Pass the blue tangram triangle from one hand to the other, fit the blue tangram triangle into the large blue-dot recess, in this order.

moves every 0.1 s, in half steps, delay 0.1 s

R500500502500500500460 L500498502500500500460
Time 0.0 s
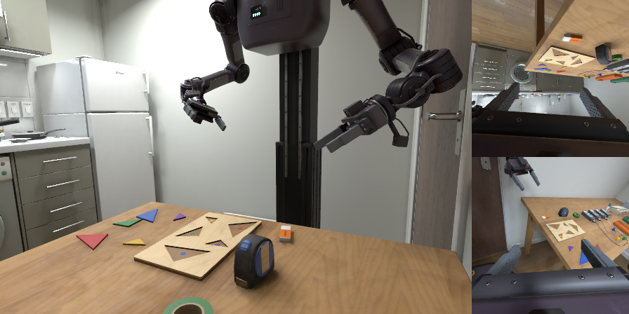C509 R477507484535541416421465450110e504450588 L547521406416554501493491401110e626460471

R493504493502502500460 L489490506498500500460
R484510478504504499460 L471474511498502502460e483510515
R474518464508504500500 L458466514489508502460e475516515
R466526455510506500469 L451464513479516504460
R461528448513508498500 L449466512472520507460
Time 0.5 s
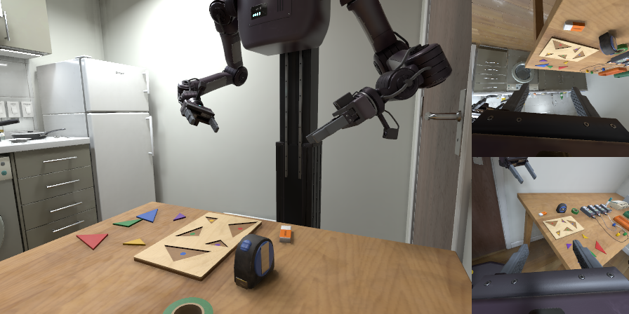C509 R472511477532545417419468451068e500456583 L539514408415552502487482403070e622462474

R462528446513510498500 L453468511472520509460
R463528448513510498500 L455472510472522507461
R465530450515508499500 L456476508472522507500
R465530450514508501500 L456482506472520509500
R463530450514510501500 L458486506470520506500
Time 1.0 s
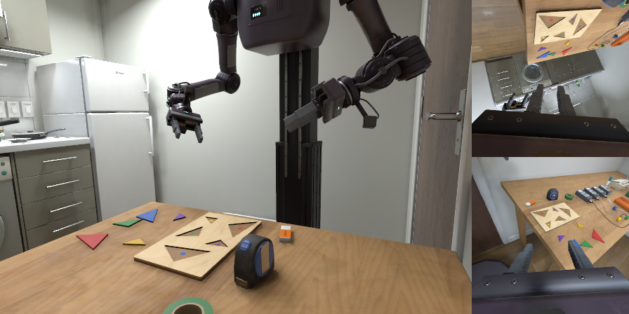C509 R461520461526555421415475454064e491464570 L526507410412547506470455416024e620464470

R465530450516512499500 L458488504470522506500
R465532450516512499500 L461492503472522507500
R465534450516510499500e491526429 L462498499472520507500
R465534450518512500500e509528414 L462500499472520509500
R467534451518512500500e511522412 L462504497472522507500
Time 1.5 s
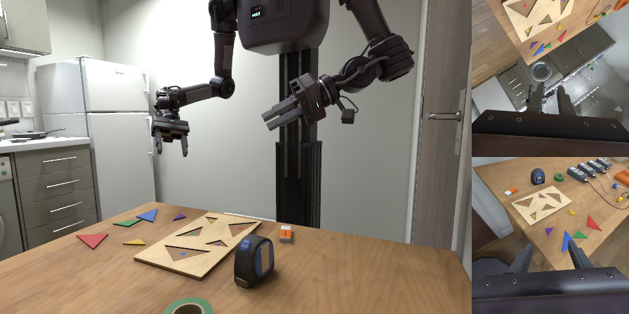C509 R451529447519567428410483461064e487472552 L514506410411544512459432439024e616466463

R470536453519512498500e509514414 L462508495470522506500
R470536457521514498500e510508418 L465514493470520506500
R471536460522514500500e509504422 L465516493472520507500
R476536465520514500500e507500432 L465520489472520507500
R479534469521514498500e501498443 L468524488472520507500
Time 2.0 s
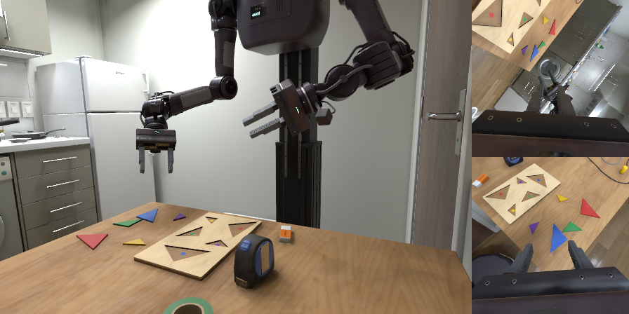C509 R443540434512580441405492470064e489474530 L503510407411542518454416470024e610467452

R483532474521514498500e497496451 L468528488472522507500
R486530479520514500500e496494456 L469532484470522506500
R491530486520514500500e490494467 L471534482472520507500
R494526491518514500500 L472536484475518505500
R495520495515510499500 L476530487479514504500
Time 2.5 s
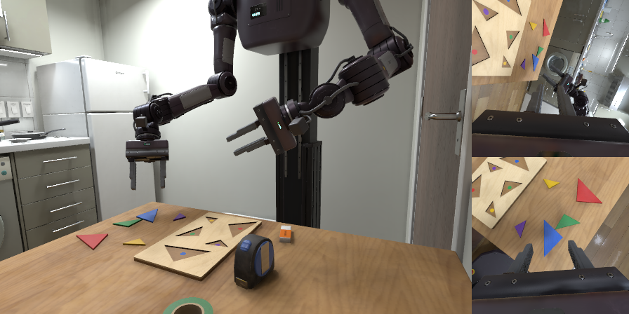C509 R439549428507590456402499482064e487472520 L495520402412542525458409502024e601466439

R498514498512508500500 L483524491483512503500
R500508500e497496485 L491514494489508502500
R502502502502502500500
hold
L502498502
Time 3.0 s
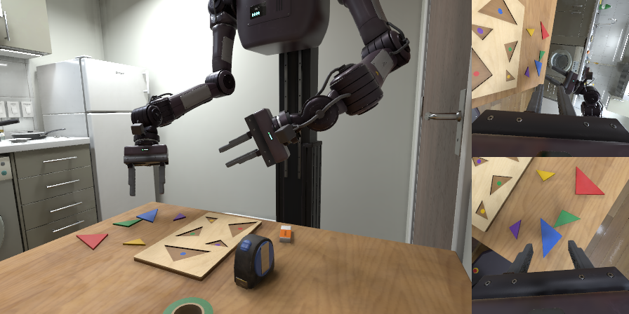C509 R439551427506592461401500485064e487472517 L492524400413542527460409512024e596465435

hold
hold
hold
R499498504 L499498506
hold
R499498504
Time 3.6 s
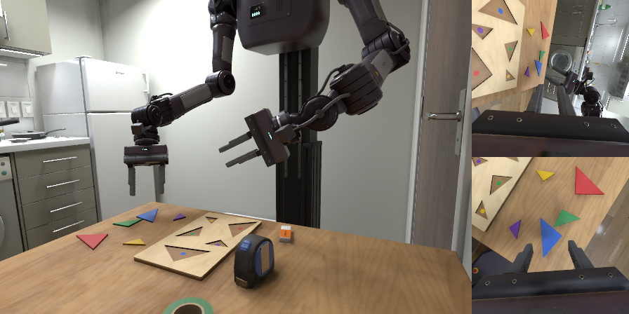C509 R439551428506592461401500485064e487472517 L492524401413542526460409512024e596465435

hold
hold
R501506496
R500512490
R501518486
R501522482
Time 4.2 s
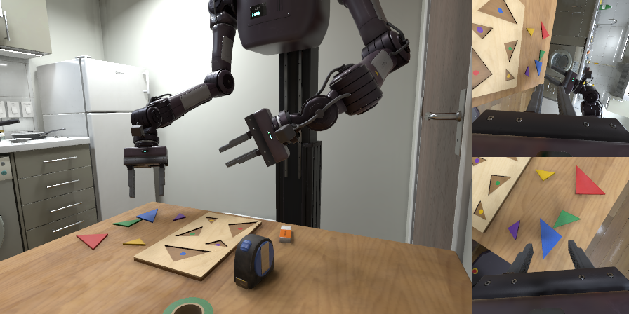C509 R439554426506592461401500485064e485471515 L492524401413542526460409512024e596465435

R501526482
R501526484500500500500
R500526490
R499524494
R501520496500500500500
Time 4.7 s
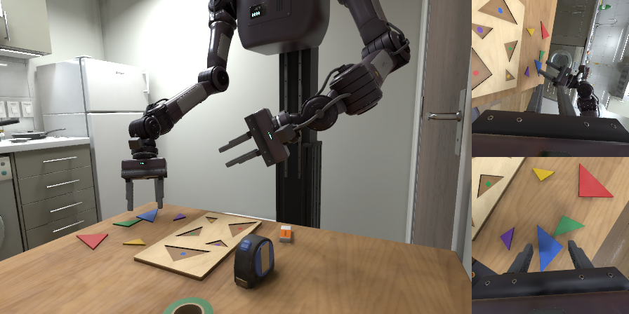C509 R439561421506592461401500485064e479468509 L492524400413542526460409512024e597465435

R502512500
R502506502
hold
R502500502500500500482
hold
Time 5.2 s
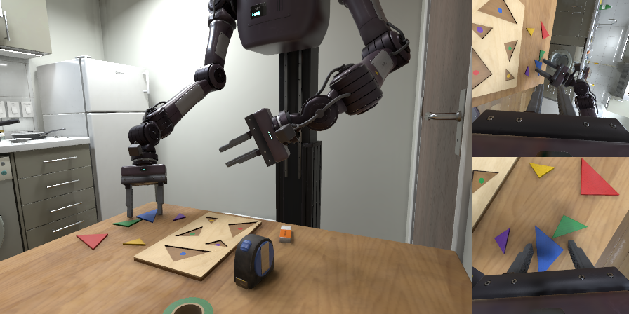C509 R439564421506592461401500485064e478467507 L492524401413542526460409512024e597465435

hold
hold
hold
hold
L500498502
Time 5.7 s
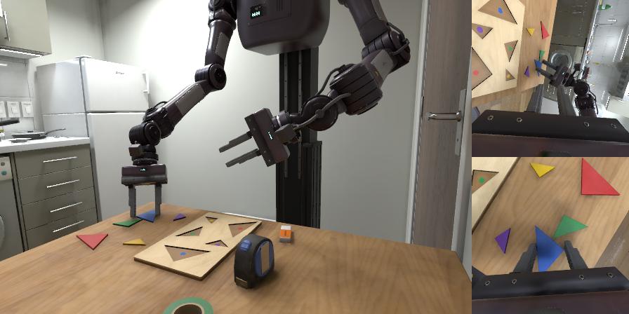C509 R439564421506592462401500485049e478467507 L492524401413542526460409512024e597465435

hold
R500500502500500500495
hold
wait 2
R504480501498498498500 L493502505
R506460499495494493500 L484506507
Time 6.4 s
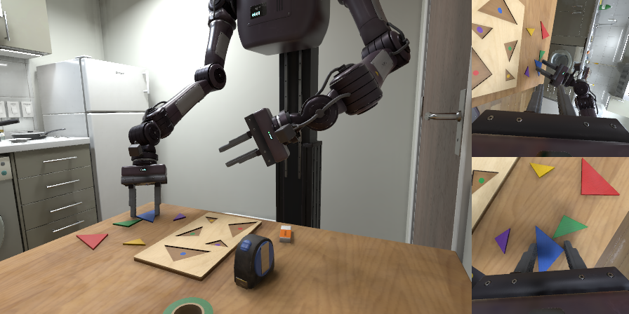C509 R439564421506592462401500485049e479468508 L492524400413542526460409512024e596465435

R513448494492488486500 L480508508
R524446494492484480500 L476510510498500500500
R531446490490482478500 L473512511
R538448485488480477500e487488475 L473514511
R546452483488480477500 L473512511
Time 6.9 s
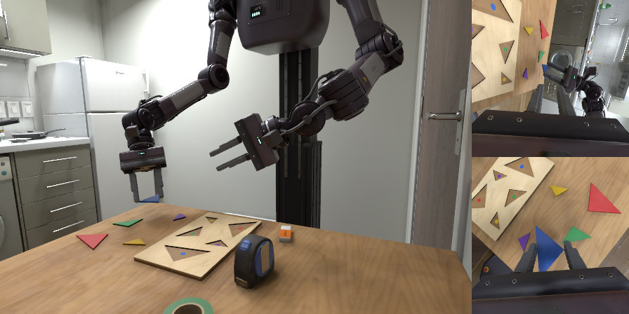C509 R445550418525587457405514472049e481467506 L485527402413542526460409513024e590466434

R551456479488480477500 L473512511
R556462476490482478500 L476510510
R555466478492484480500 L478510510
R548474483491486484500 L482508507
R535482487494490489500 L487504506
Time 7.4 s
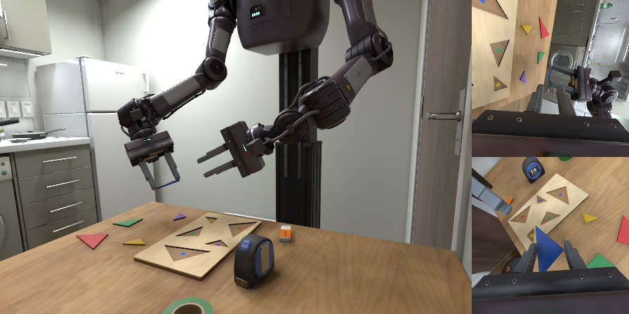C509 R459539412549575455416528454049e480463498 L478531405413542526460409513024e584466434

R520488494
hold
R501498504498500500500
hold
hold
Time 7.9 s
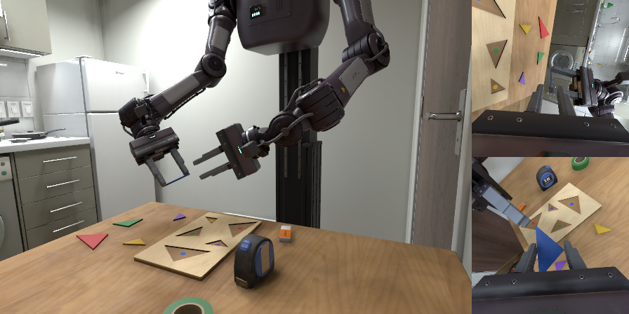C509 R463538410553572455418530451049e479462496 L477531405413542526460409513024e584466434

hold
hold
L502498502
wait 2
L495502505
L486504508
L478506510
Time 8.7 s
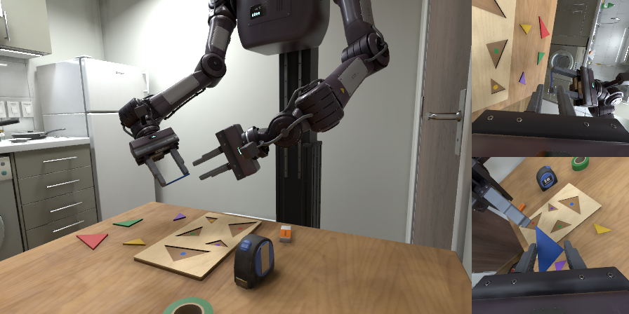C509 R463538410553572455418530451049e479462496 L476532405413542526459409512024e582466434

L473508511
L473510511
L476510510
L482508509
L488506508
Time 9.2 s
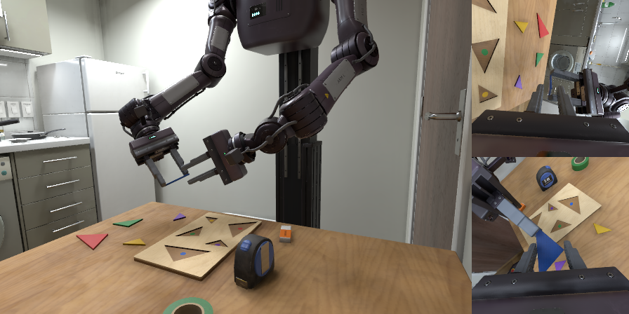C509 R463538410553572455418530451049e479462496 L469535408413542526459409513024e575466433

hold
L500498502
L502498502500500500476
hold
hold
hold
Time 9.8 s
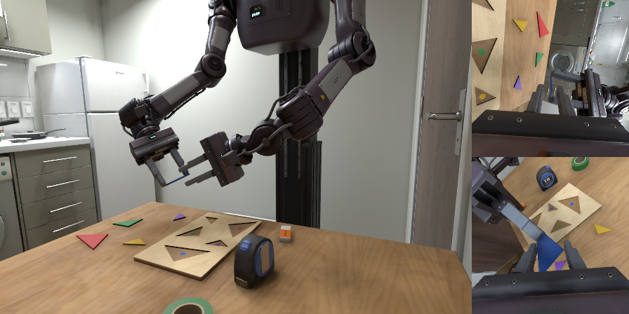C509 R463538410553572455418530451049e479462496 L468536408413542526460409513015e574465433

hold
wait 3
R502498502500500500521
hold
hold
hold
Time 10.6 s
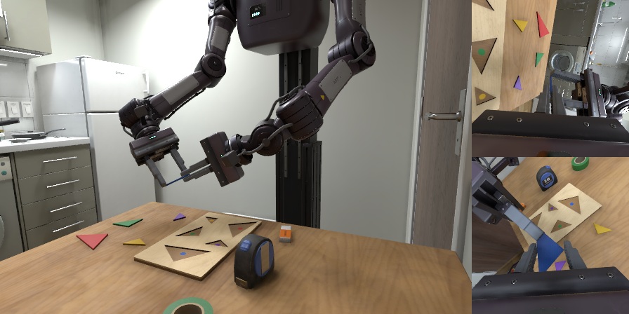C509 R463538410554572455418530451058e479462496 L468536408413542526460409512003e574465433

hold
hold
R492490509501498504500
R478474520502496513500
R465464532502492523500e505510515
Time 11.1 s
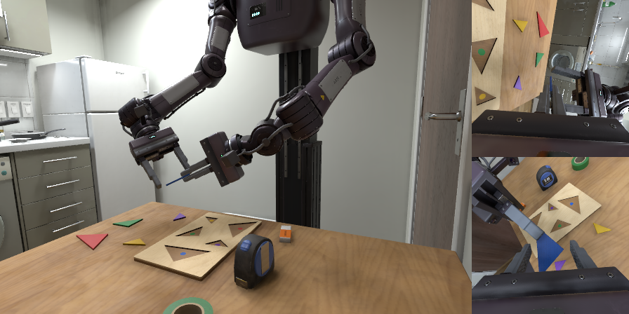C509 R461536411552573456418528450070e481463497 L468536408413542526460409513003e574465433

R455462540502488529500
R449470543502486531500 L505496487498494498500
R449482541502486531500 L510494461499486494500
R457494532503488527500 L516494438502480490500
R469502524502492521500 L520496420503472486500
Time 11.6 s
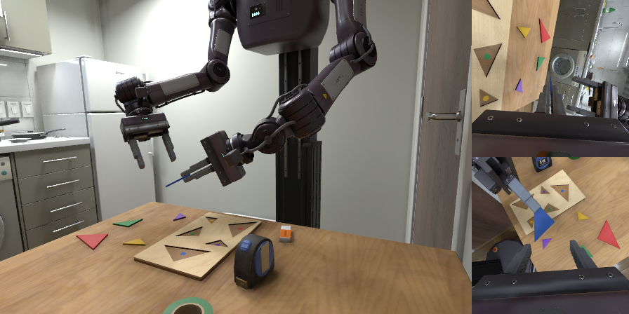C509 R448529422534586463419506441070e482467504 L469535402413545520456411509003e576466433

R481504515502494513500 L523502415503468486500
L522504421503466486500
L520510430503466484500
L518514440501468484500
L516518450501468484500
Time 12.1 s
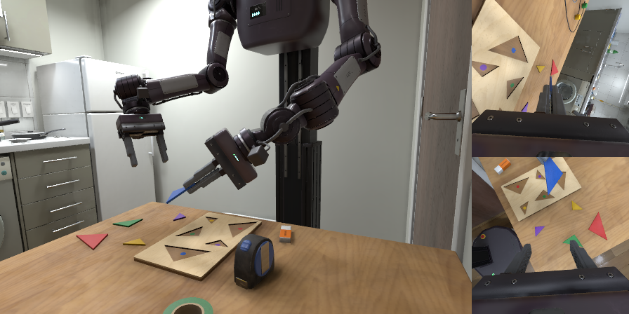C509 R444530424528589465421501438070e481468506 L475537380418557496443418491003e578466434

L512522458501466484500
L510526469503468486500
L510530480503470486500
L507528487500474488500
L505522493500480490500
